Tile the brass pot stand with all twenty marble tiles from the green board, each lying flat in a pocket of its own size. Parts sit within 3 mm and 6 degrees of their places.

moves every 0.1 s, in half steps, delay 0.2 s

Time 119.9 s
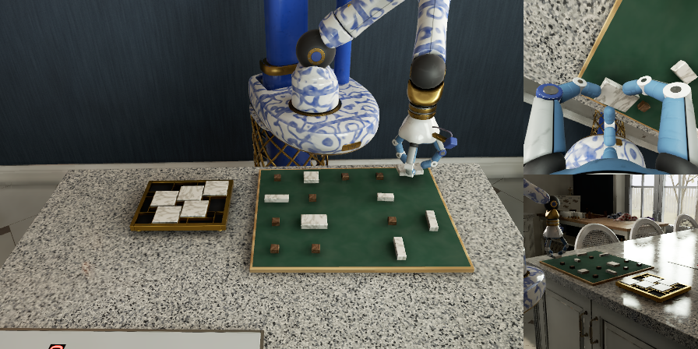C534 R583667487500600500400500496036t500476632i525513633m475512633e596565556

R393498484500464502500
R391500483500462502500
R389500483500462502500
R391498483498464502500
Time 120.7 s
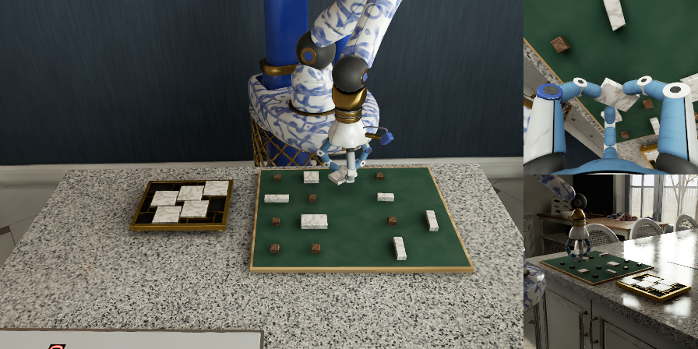C534 R540665480501600500416501446036t500477632i525513633m476512633e575554536

R391500483498462502500
R391498483500464502500e438508452
R391498483500464502500e438512454
R391498485498464502500e434512455
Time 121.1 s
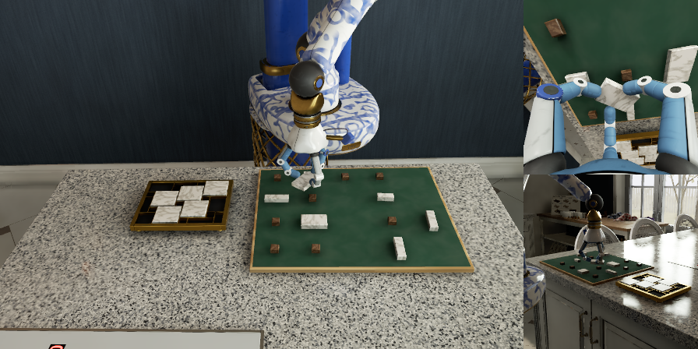C534 R517665477501600500434500425036t500477632i525513633m476512633e561554525

R391498485498464502500t500503498i487496493m513497493e432514459
R391498485498464502500e429518463
R391498483498462502500t500503499
R393500484498462502500
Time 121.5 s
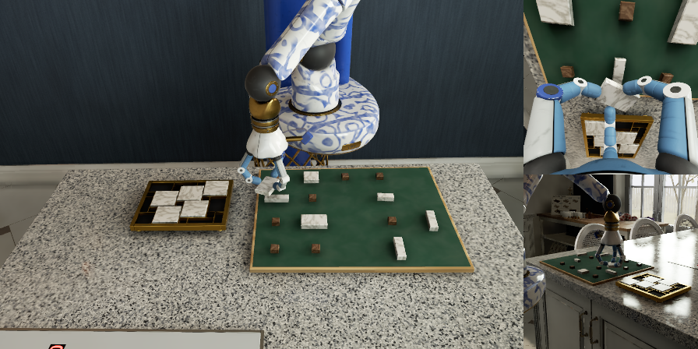C534 R494665473501600500455500411036t500477632i525513633m476512633e547557515

R409502487500464502500m513498494
R429506491500466502500
R454514494498474502500
R470518495498484502500
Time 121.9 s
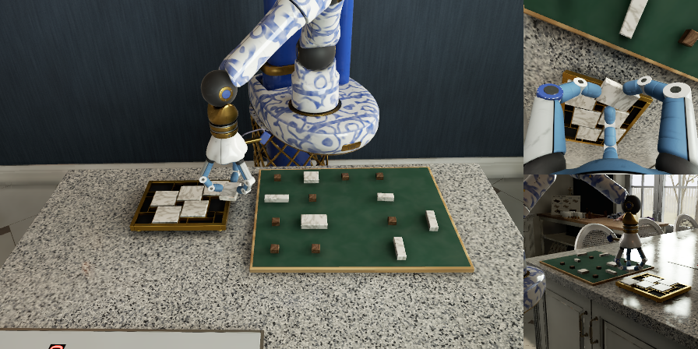C534 R473665470501600500481501402036t500477632i525513633m476512633e531561508

R486516497498492500500
R496510500
hold
R502502500
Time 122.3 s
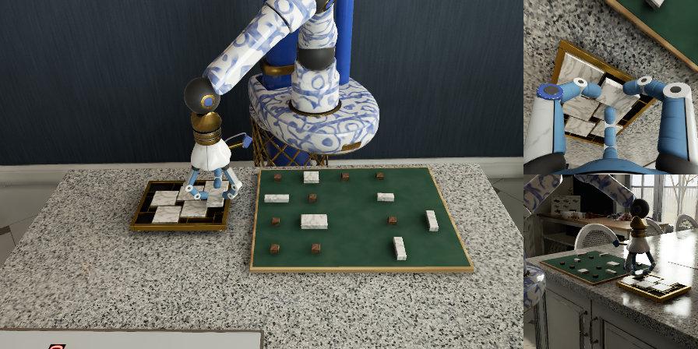C534 R466668469501600500495500400036t500477632i525513633m476512633e525565506

R502500500500500502500
Rt500502499
Rm514498493
Ri487497493
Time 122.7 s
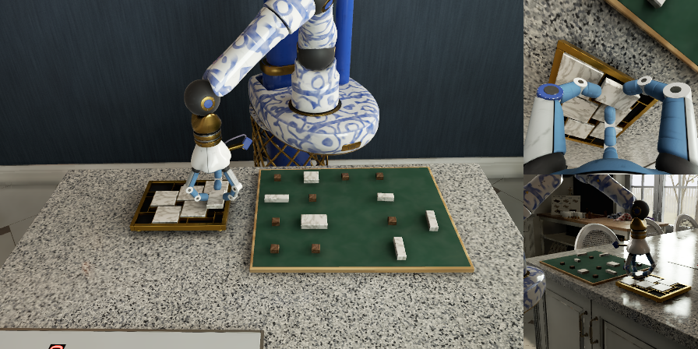C534 R466669469500600500495500400036t500477632i525513633m476512633e525565506

R500504500500502500500
R500510502
R500510502500502500500
R500508500
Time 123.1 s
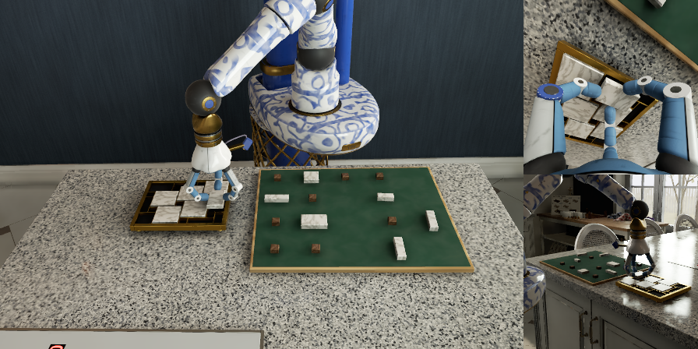C534 R466670469500600500494500400036t500477632i525513633m476513633e525565506

R500506500
R500506500
hold
hold
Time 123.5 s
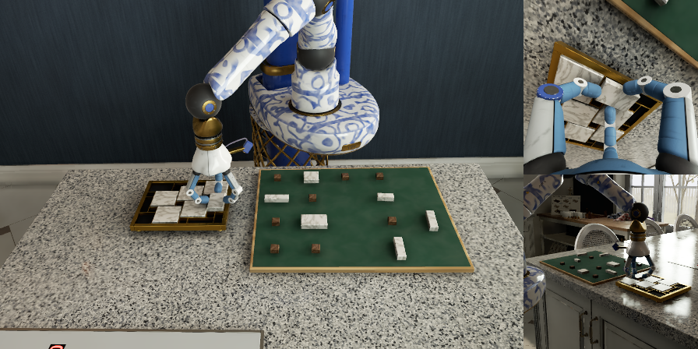C534 R466672469500600500494500400036t500477632i525513633m476513633e525565505

R500500500
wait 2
Ri486497493m514499493
Rt500501500i493498497m507499497
Rt500499500i499500500m500499500
Ri501500500m499500500
Rt500498500i502501500m498501500
Rt500497500i503502500m498502500
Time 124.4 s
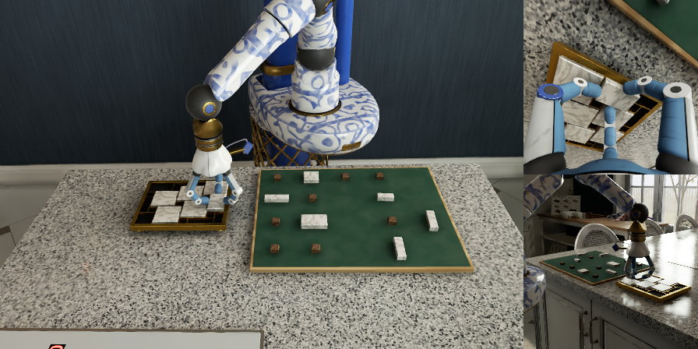C534 R466672469500600500494500400036t500477632i525513633m476512633e525566505

Rt500493501i504503501m496504500
Rt500493501i502503500
Ri501502500
hold
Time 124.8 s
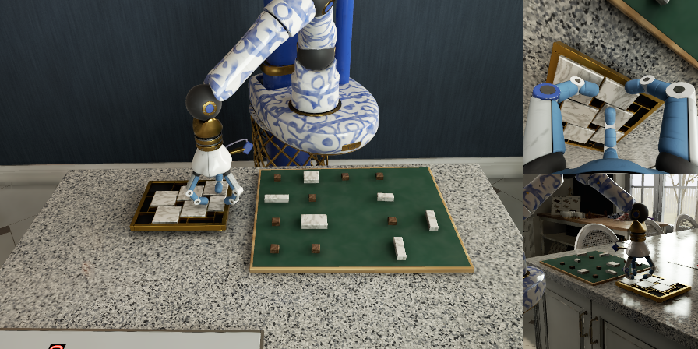C534 R466672469500600500494500400044t500472633i528515634m473515633e525566505

hold
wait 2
R500492502
R502482500
R506472499500496500500e512492505
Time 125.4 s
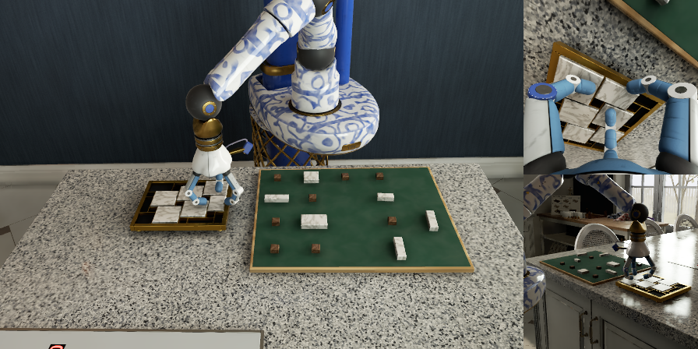C534 R466672469500600500494500400049t500468633i528516634m471516633e525566505

R511470495500488500500
R521474492500478500500
R531482489500468500500
R540490484500464500500
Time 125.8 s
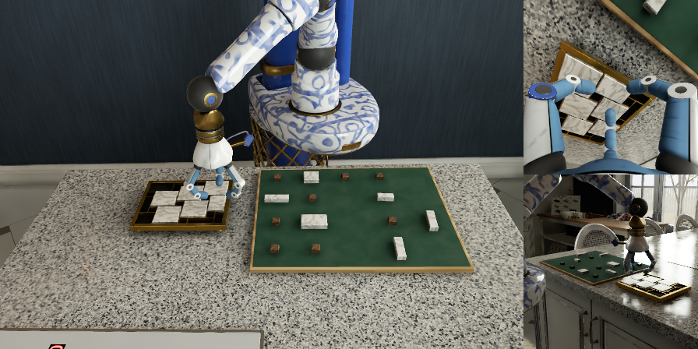C534 R467666469500600500499500400049t500468633i528516634m471516633e527564506

R544496482500464500500
R546500482502464500500
R548500481500462500500
R548500481500462500500
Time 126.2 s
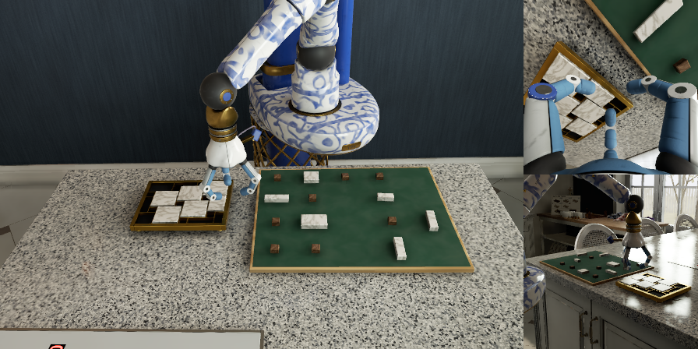C534 R476665465500600500525500403049t500468633i528516634m471516633e530560509

R548498481500464500500
R546498482500464500500
R546500482500464500500
R546500480500464500500
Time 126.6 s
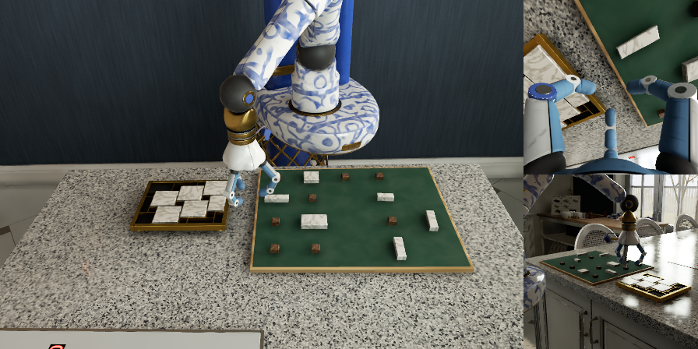C534 R486665461500600500550500413049t500468633i528516634m471516633e533559511

R546500480500464500500e518498502
R546500482500462500500e518498502
R548500483500464500500e516498504
R548498481500464500500e512498503
